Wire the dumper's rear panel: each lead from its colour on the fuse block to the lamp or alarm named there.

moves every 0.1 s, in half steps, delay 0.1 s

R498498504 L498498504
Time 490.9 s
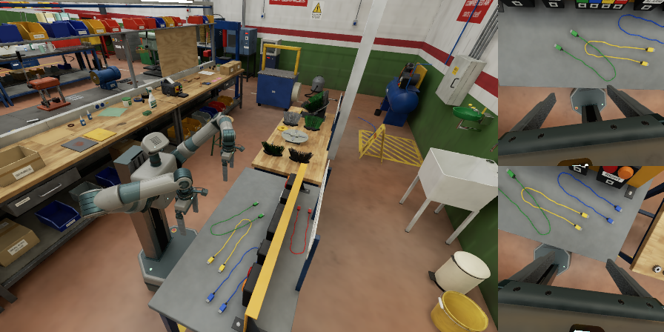C537 R443715424500600500479500402128e362664403 L481719524500600500480500402128e460668605

B500496498
B500486494
B499472488
B499459482
B498448477
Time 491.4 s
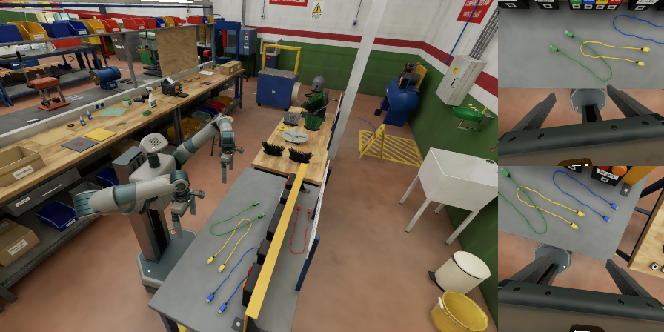C537 R438715414500600499477499403128e355664393 L478719513500600499477499403128e459668593

B498441473
B497437472
B498437472
B498440473
R499496506 B498447476
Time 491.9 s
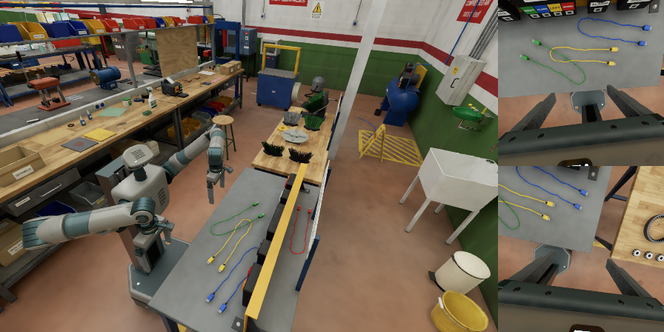C537 R416715373500600500467500406128e333664363 L466718468500600500467500405128e456668551

B498456480
B499469486
B500483492
hold
hold
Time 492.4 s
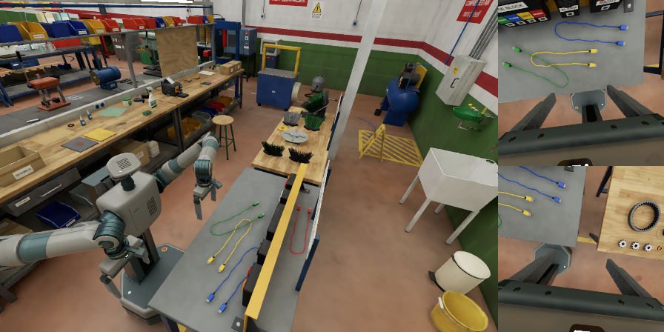C537 R405715357500600501463501407128e322663351 L459718449500600501463501407128e453668534

hold
hold
hold
hold
hold
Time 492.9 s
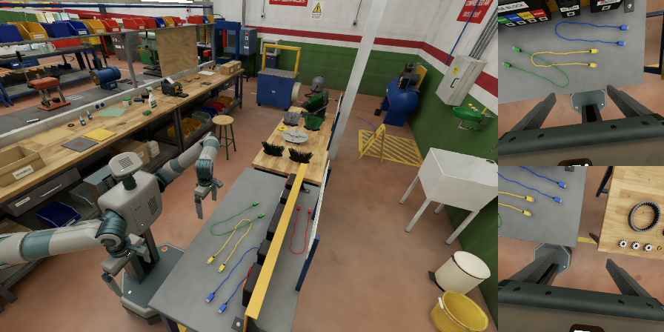C537 R405715357500600500463500407128e322664350 L459719449500600500463500407128e453668533

hold
hold
hold
hold
hold
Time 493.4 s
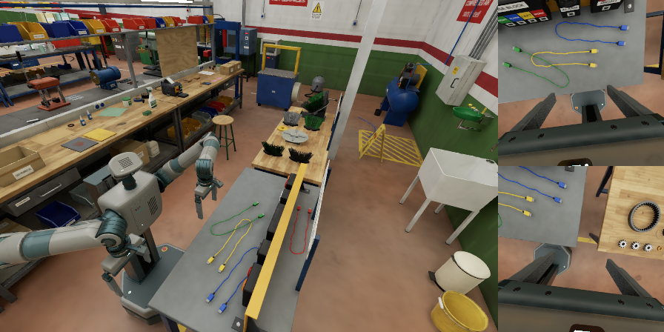C537 R405715358500600500463500407128e322664350 L460719450500600500463500407128e453668533

hold
L496500503499500502500
L492500498495500504500
L482502491493500510500
L474504484488498514500e509510505
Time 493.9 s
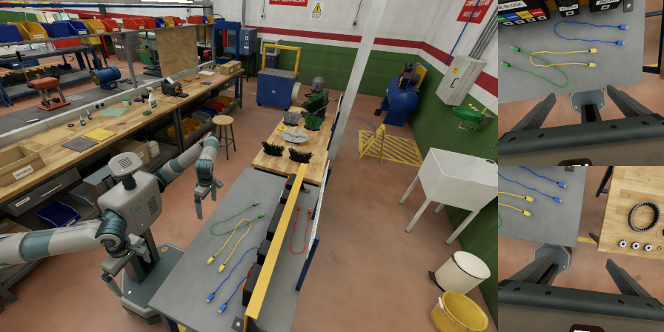C537 R405715358500600500463500407128e322664351 L459719449498600498463498407128e453668534

L466506480485498519500e510512507
L458504473482496522500e512514511
L451500469479496527500e517520511
L444494464476494533500e520522513
L438488458472492540500e521526516
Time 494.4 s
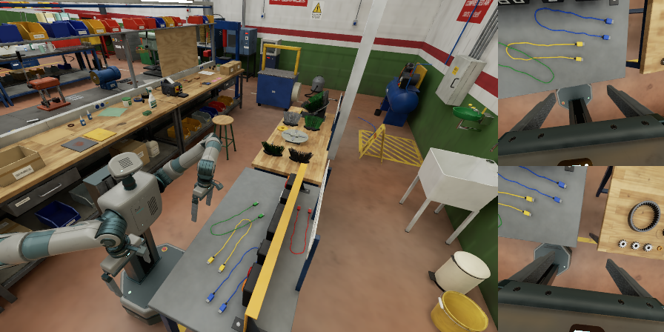C537 R405715358500600500463500407128e322664351 L450720443481597486468480408128e456671536

L431480455470490543500e525528518
L429470451469486549500e526534520
L429454451468484553500e526536523
L431440450467480559500e527540526
L438426450466476564500e528542528
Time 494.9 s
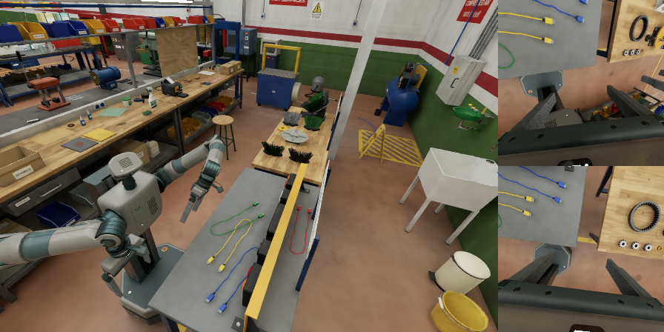C537 R405715358500600500463500407128e322664350 L436713432453580463489452413128e460677541

L447410450468474569500e529544531
L462396453468470574500e529548531
L480384456470466579500e530550534
L503376461473464585500e528554537
L529372466476460589500e528556537
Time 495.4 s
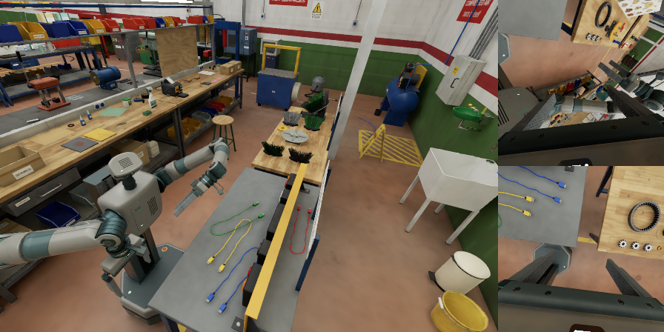C537 R405715358500600500463500407128e322664350 L428692422433537436536441428128e465685548

L557372473481458592500e527560539
L585380479485456596500e525562543
L613394487491454599500e522562543
L636416495495454604500e520562544
L659442502500454604500e519566546
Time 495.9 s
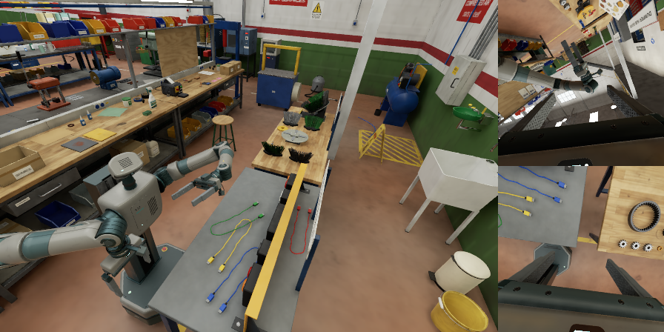C537 R405715358500600500463500407128e322664350 L446669417449487415585479452128e470696556

L672472512505454607500e516564547
L679504520509456607500e512562547
L670532529515460605500
L659556536518464602500
L640574542520468599500
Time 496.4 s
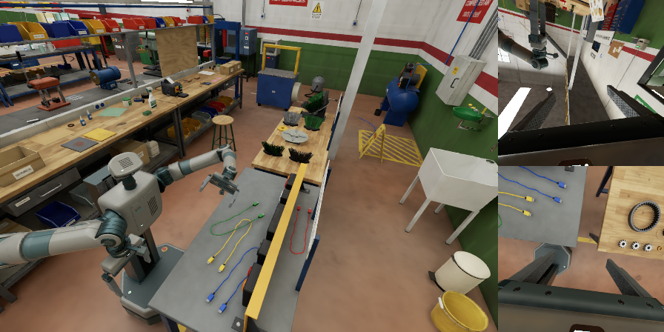C537 R405715358500600500463500407128e322664351 L485671421499474403581557484128e471708567

L620594547524472596500e498542546
L597614551527476595500e496540546
L575632555529480595500e494536546
L550646560532484594500e490530545
L522648561534488590500e488528544
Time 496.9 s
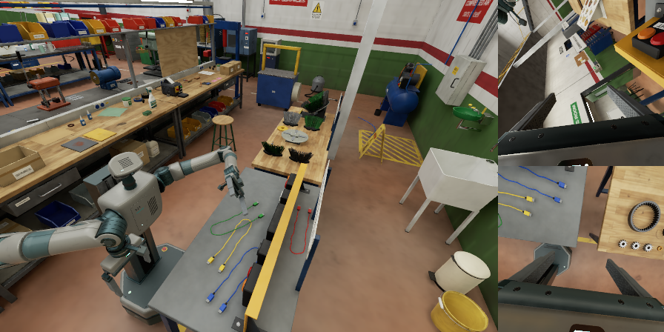C537 R405715358500600500463500407128e322664350 L504696432524503403526596509128e470716577

L495648565535492588500e488526541
L467644566537496585500e488528539
L446636569536500582500e488524536
L426626572535506579500
L409614574534510577500
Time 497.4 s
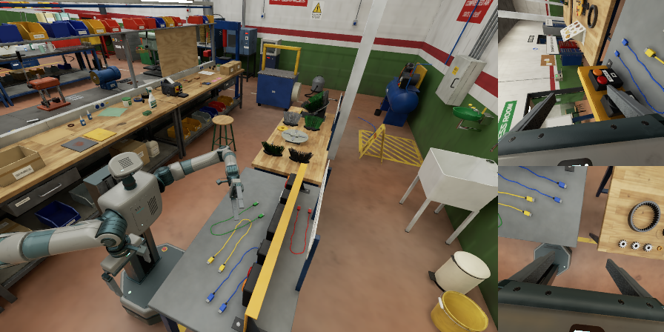C537 R405715358500600500463500407128e322664350 L498723444515536408472591531128e467721586

L396596577534512572500
L387582578533516570500
L385570577534516568500
L399568567540510566500
L434568540544500557500
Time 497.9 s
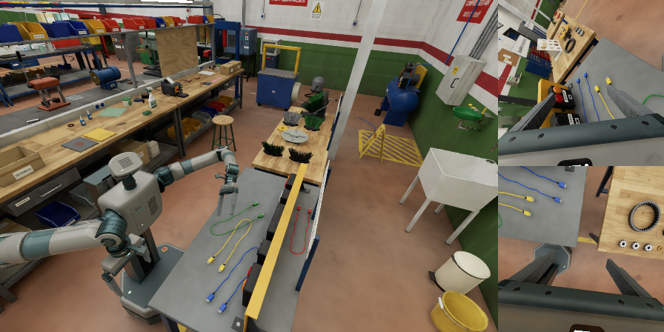C537 R405715358500600500463500407128e322664350 L476741460483557420437556553128e464726593

L475568514546490545500
L502564496547482531500
L515558492544480523500
L519550494541478517500
L520542497536478512500
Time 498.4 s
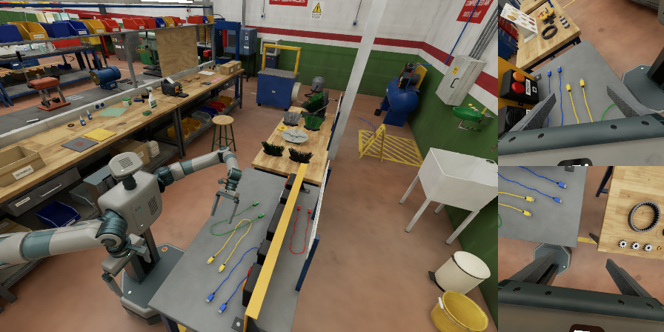C537 R405715358500600500463500407128e322664350 L475756461474575440420517557128e469722583

L519538499532480508500
L516532499529482506500e515488458
L513528500524484506500
L511522501520484504500
L510516503517488502500
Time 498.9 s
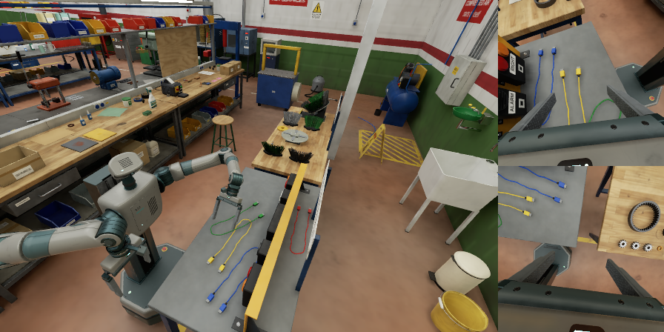C537 R405715358500600500463500407128e322664350 L478762461476584452412503548128e472719575

L507510504512490502500
L504506502
L501502503504496500500
L499500502
hold
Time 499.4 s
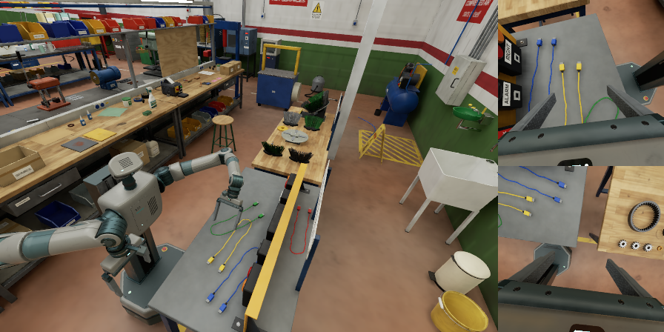C537 R405715358500600500463500407128e322664350 L479764461478587455411500545128e472717573

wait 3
L498496504
hold
L496496503
hold
hold
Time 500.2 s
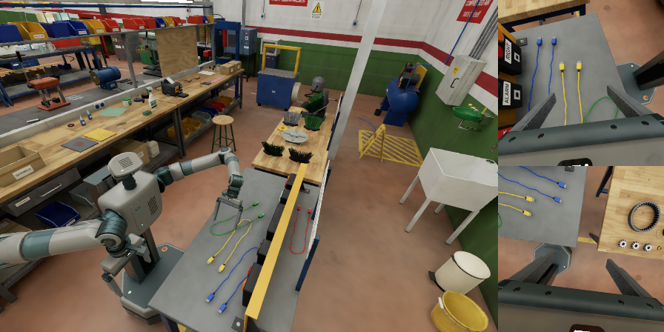C537 R405715358500600500463500407128e322664350 L479763461478587455411500545128e472717573

hold
L501506485500500500460
L503514463500500500460
L509524435500500500460
L513532412500500500460
L515542395500500500460
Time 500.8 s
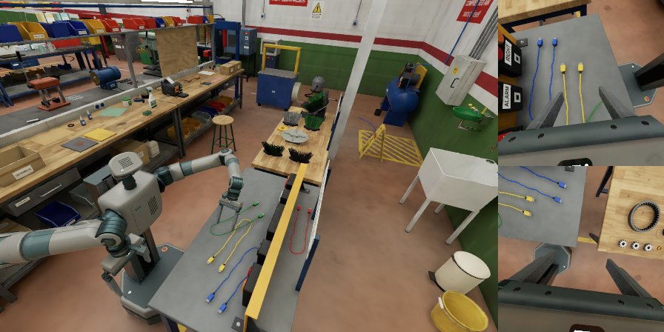C537 R405715358500600500463500407128e322664350 L480766455477587456411500545067e475718564

L512550387498500499484e525516389
L509558385
L507562388
L500566401
L496566417
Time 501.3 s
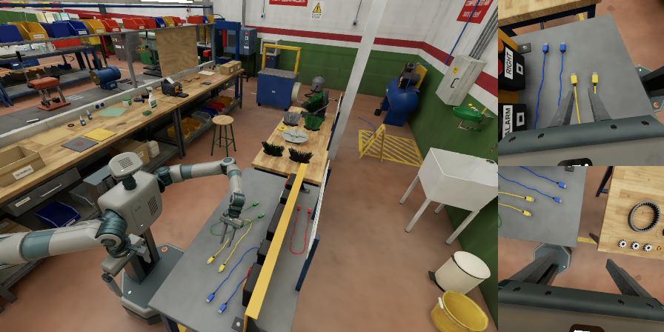C537 R405715358500600500463500407128e322664351 L482779429477587456411499545036e479723542

L493558440
L492546464
L493528483
hold
L496504498500500500500
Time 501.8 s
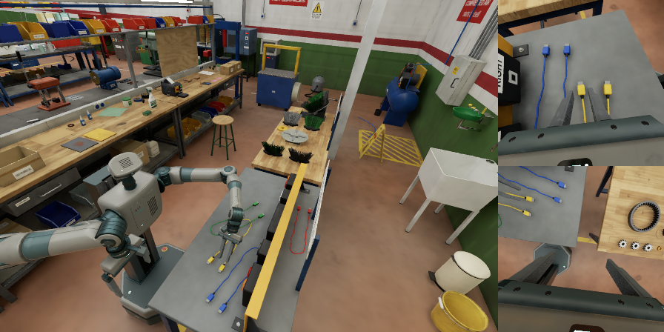C537 R405715358500600500463500407128e322664350 L481788420477586455411500545036e480729534

Le499496493
hold
hold
hold
hold
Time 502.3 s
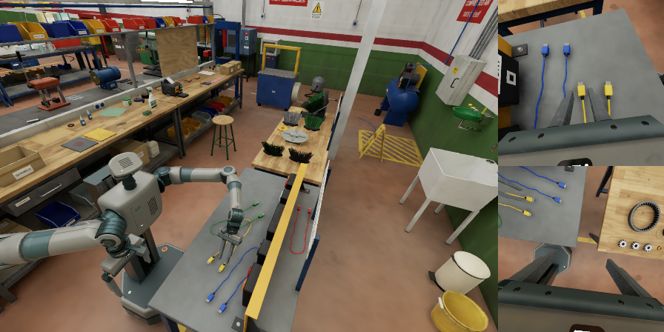C537 R405715358500600500463500407128e322664350 L481789420477587455411500545036e480728534

hold
L495510493
L490522484
L489544483
L491554486498498499500
L496554495
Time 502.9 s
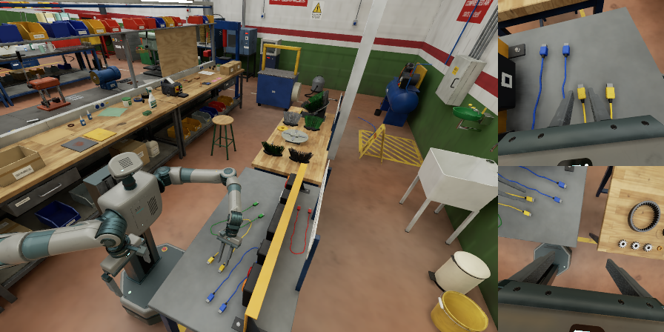C537 R405715358500600500463500407128e322664350 L480796417477587455411500545036e480731531

L497544501
L498528504
hold
L499504502
hold
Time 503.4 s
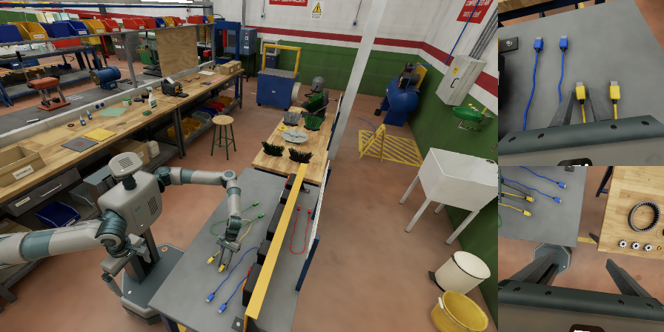C537 R405715358500600500463500407128e322664350 L480801417478586455410500544036e480735531

L499498502500500500464
hold
hold
hold
L499494502
L499478502e499484493
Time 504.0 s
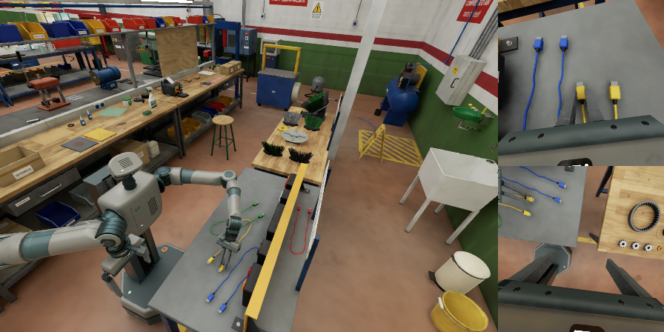C537 R405715358500600500463500407128e322664350 L480801417478586455410500544021e480735531

L500456504
L504426509500492500500
L510408519500482500500
L520410531500470500500
L528424542500460500500e493440553
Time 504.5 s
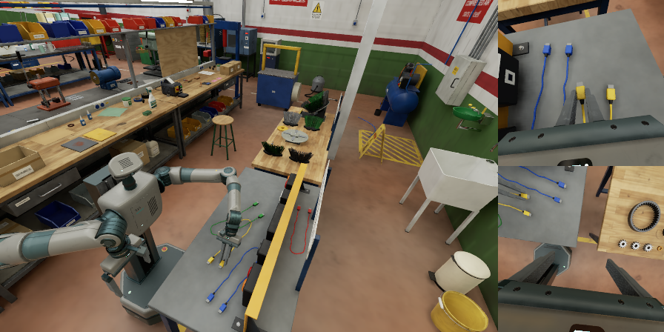C537 R405715358500600500463500407128e322664350 L482786420483586453406500534021e480726535

L533444549500456500500e491444556
L539458554500454500500
L542470558500452500500
L545478560500452500500
L546484563500452500500
